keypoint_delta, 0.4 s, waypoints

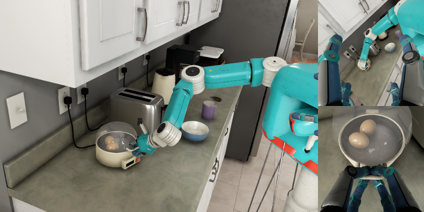R -49 637 937, -57 67 48, 82 52 24, 3, tips 0 -9 122, 7 0 122, 0 7 122, -7 0 122. L 402 250 600, -40 19 90, 87 -21 44, 126, tips 0 73 123, 73 0 123, 0 -73 123, -73 0 123. Camera 726, 3 42 91, 100 -8 0

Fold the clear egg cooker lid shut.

R500500500491494497510507502t500492500i508500500m500508501r493500500 L500500500
